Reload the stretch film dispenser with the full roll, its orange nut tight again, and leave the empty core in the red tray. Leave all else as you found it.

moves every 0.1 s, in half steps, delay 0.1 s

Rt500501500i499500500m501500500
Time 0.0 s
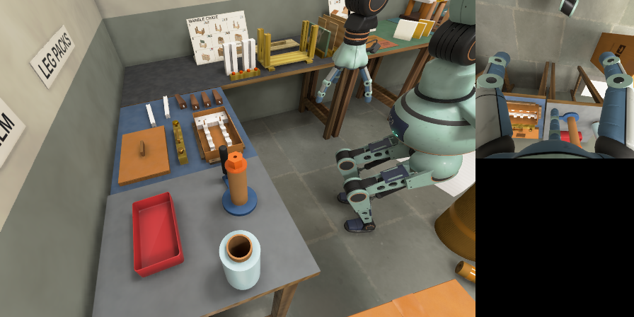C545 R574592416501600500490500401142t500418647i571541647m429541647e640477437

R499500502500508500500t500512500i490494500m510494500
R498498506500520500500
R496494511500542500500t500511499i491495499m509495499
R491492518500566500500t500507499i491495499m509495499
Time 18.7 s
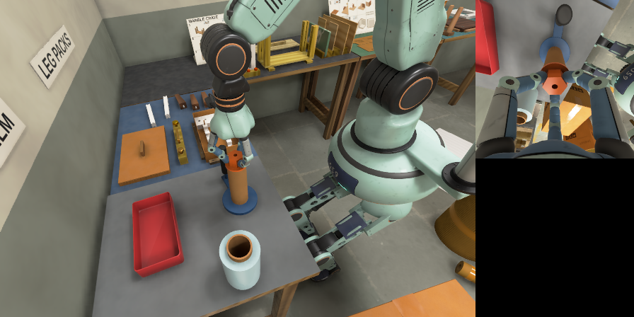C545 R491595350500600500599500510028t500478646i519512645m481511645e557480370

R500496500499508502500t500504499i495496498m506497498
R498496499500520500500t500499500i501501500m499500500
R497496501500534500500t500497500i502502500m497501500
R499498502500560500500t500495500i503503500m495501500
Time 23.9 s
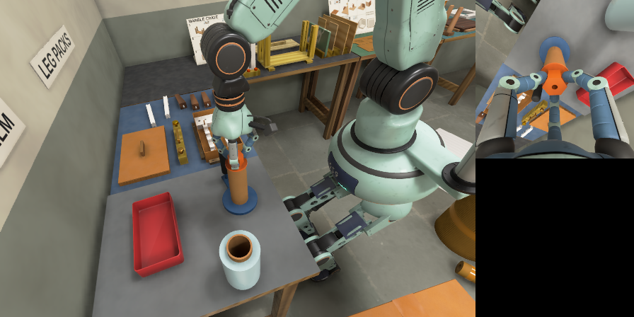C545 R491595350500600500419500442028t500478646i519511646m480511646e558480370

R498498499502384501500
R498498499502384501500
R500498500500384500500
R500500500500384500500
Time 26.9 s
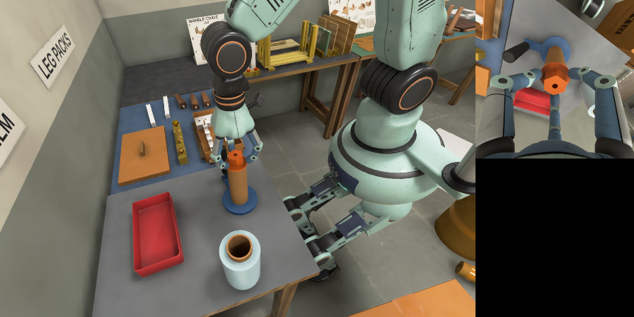C545 R491594350500600500518500402049t500468646i528516646m472516646e558479370

R500500500500610500500
R500500500500610500500
R500500500500608500500
R500500500498608499500
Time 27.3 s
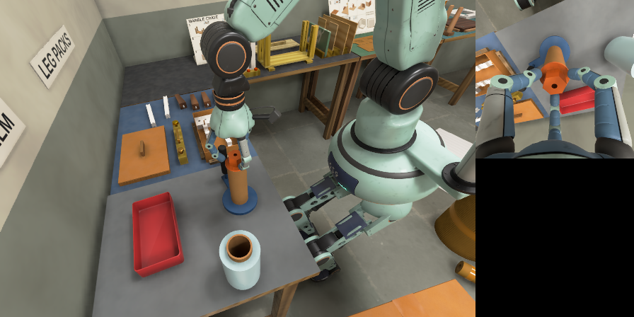C545 R491594350500600500439500421048t500468646i528516646m472516646e558479370

R500500500498610499500
R500500500500610500500
R500500500500608500500
R500500500500610500500
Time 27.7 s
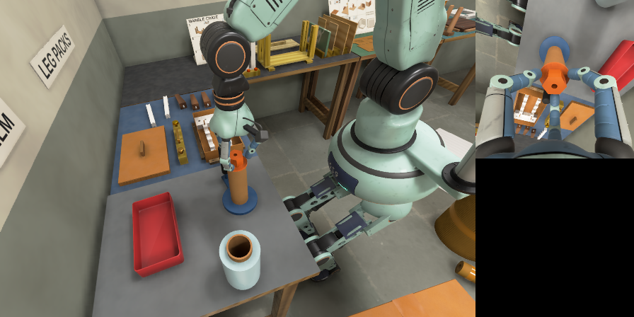C545 R491594350500600500400500491048t500468646i528516646m472516646e558480370

R500500500500610500500
R500500500499610502500
R500500500499610502500
R500500500500610500500
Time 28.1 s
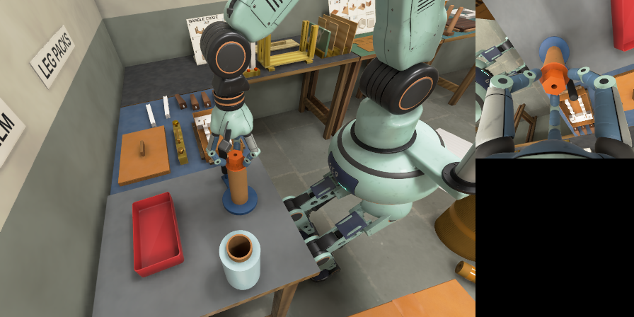C545 R491594350500600500420500559048t500468646i528516646m472516646e558480370

R500500500498608499500
R500500500497608501500
R502498501500610500500
R500500500500598500500
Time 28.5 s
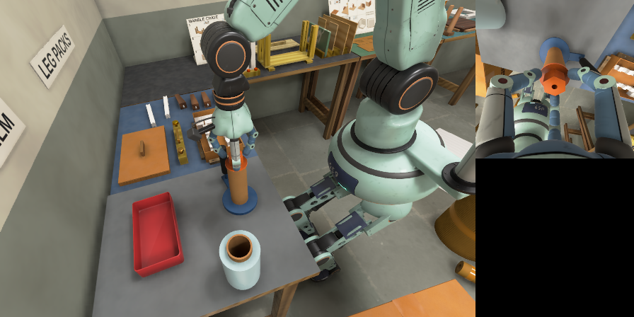C545 R491594350500600499501501600048t500468646i528516646m472516646e558479370

R499500497500578500500
R500500500500550500500
R500500500500522500500
hold
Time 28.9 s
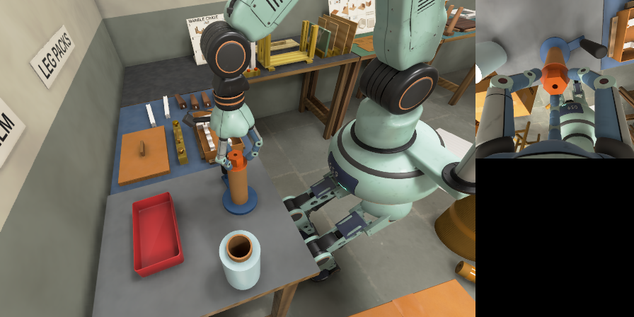C545 R491594350500600500549500587048t500468646i528516646m472516646e558479370

hold
R500500500500498500500t500505500i495497500m504497500
R500500500500496500500t500511500i490494500m510494500
R500502500500494500500t500511500
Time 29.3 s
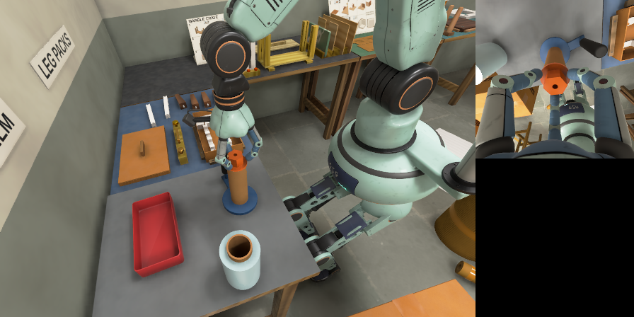C545 R491594350500600500549500587044t500471646i526515646m473515646e558480370

R500502500500488500500t500502500i497498499m503498499
R500502500500470500500t500507497i489494495m510494495
R500502500500448500500t500514493i481489489m519490489
R500500500500420500500t500518492i478486487m523488488
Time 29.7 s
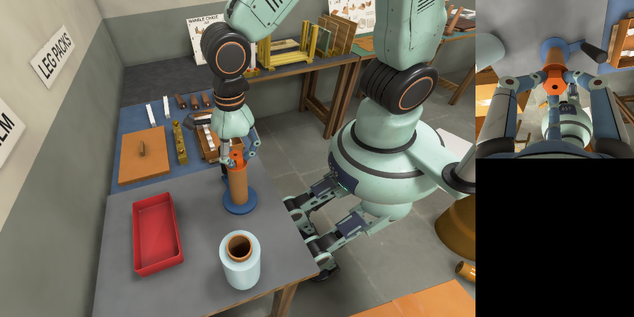C545 R491594350500600500538500593031t500477646i520512646m478511646e558480370

R500500500500396500500t500516492m523490488
R500498500502386501500i480485488
R500498500502386501500
R500498500500382500500
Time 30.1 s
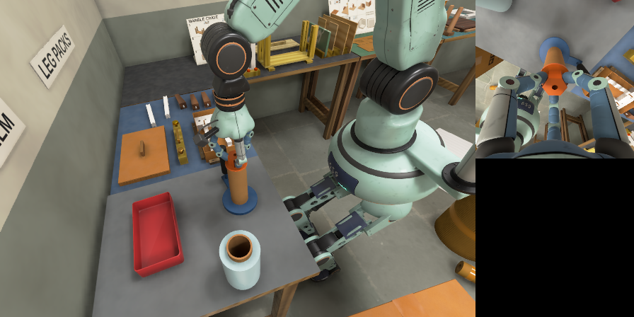C545 R491595350500600500458500591028t500478645i518512645m479510645e558480370

R500498500500382500500
R500498500500384500500
R500498500500384500500
R500498500502384501500
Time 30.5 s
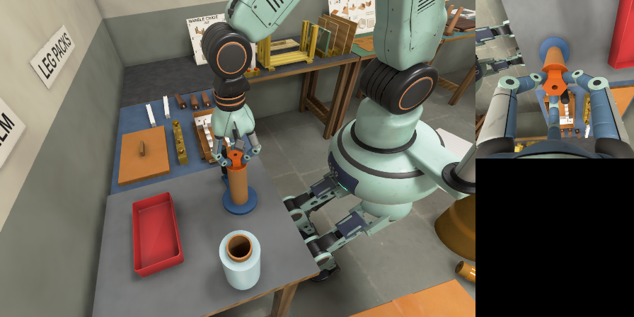C545 R491594350500600499403500524028t500478645i518512645m479510645e558479370

R498498499502384501500i481485488m523492489
R498498499501384498500
R498498499500384500500
R500498500500384500500
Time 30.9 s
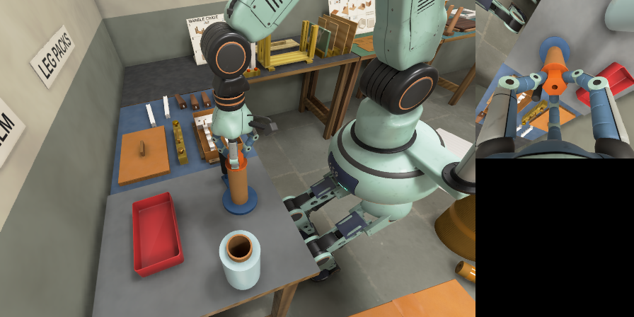C545 R491594350500600500419500441028t500478645i519511645m480510645e558480370

R500498500502384501500
R498500499502384501500
R500498500500384500500
R500498500500382500500
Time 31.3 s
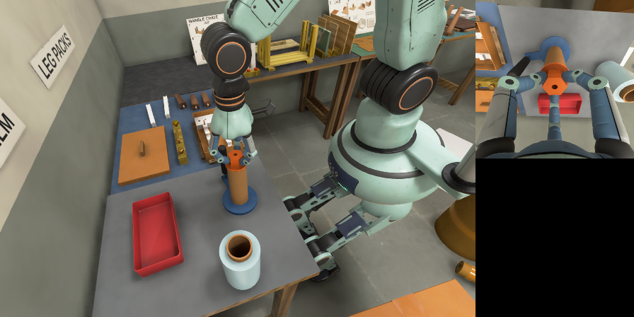C545 R491594350500600500494500400028t500478645i520510645m481510645e558480370

R500500500500384500500
R500498500502386501500
R500498500502384501500
R500496500500382500500
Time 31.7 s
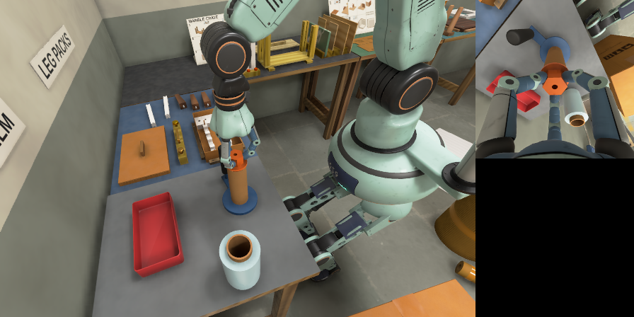C545 R491594350500600500573500431028t500478645i520511645m481511645e558480370

R500496500500388500500
R500496500500408500500
R500496500500432500500
R500496500500464500500
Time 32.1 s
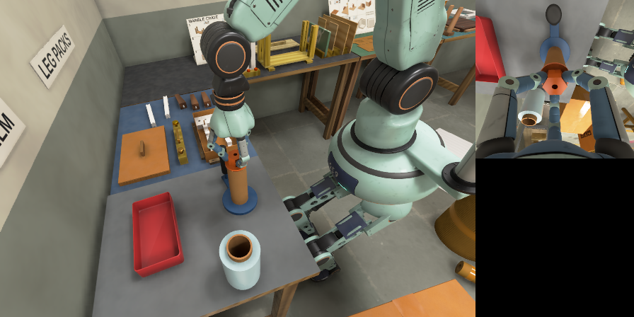C545 R491594350500600500600500500028t500478645i520511645m481511645e558480370

R500496500500488500500
hold
hold
R500496500499502502500t500513494i484489491m516493492
R500496500499508502500t500504499i494496498m506498498
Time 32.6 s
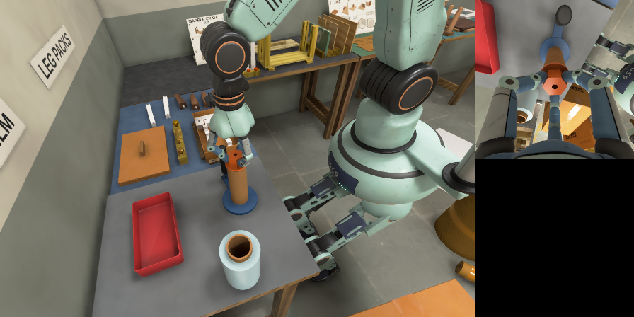C545 R491594350501600500600499510028t500478645i520511646m481511645e558480370

R500496500500520500500t500499500i501500500m499500500
R500498500500534500500t500497500i502502500m497501500
R500498500500560500500t500495500i503503500m496502500
R500500500500586500500t500492500i506505500m493503500
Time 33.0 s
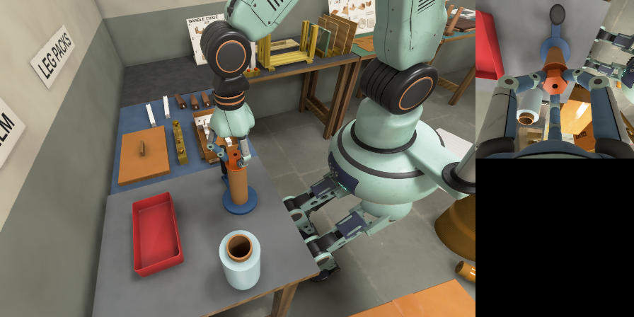C545 R491594350500600500600500495033t500476646i522511646m479513646e558479370

R500500500500600500500t500493500i506505500m492504500
R500500500500606500500t500496501i505505500m495503501
R500500500498610499500i502502501m498501501
R500502500498610499500
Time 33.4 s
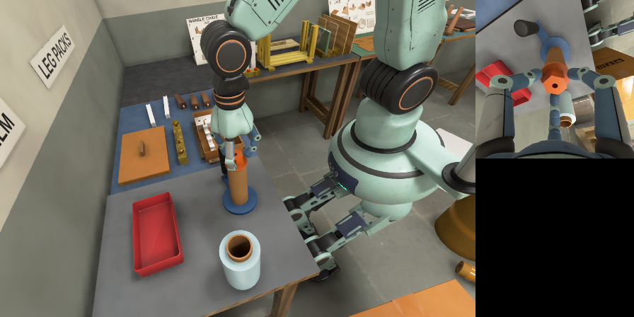C545 R491594350500600500572500430049t500468646i528516646m472516646e558479370

R500502500500610500500i499499500
R500500500500610500500
R500500500500608500500
R500500500500610500500
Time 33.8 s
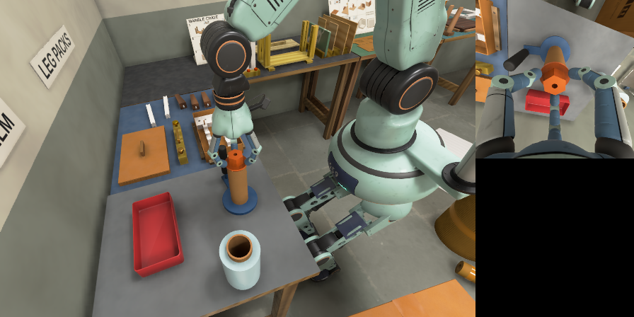C545 R491594350500600500507500400049t500468647i529517647m472516647e558479370

R500500500498612499500
R500500500498610499500
R500500500500610500500
R500500500500610500500
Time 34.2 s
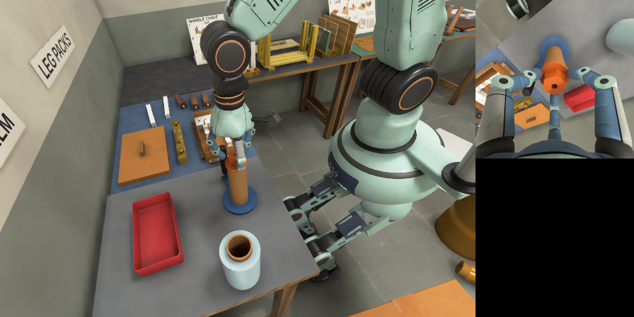C545 R491594350500600500424500435049t500468647i528516647m472516647e558479370

R500500500500610500500
R500500500500610500500
R500500500499610502500
R500500500499608502500
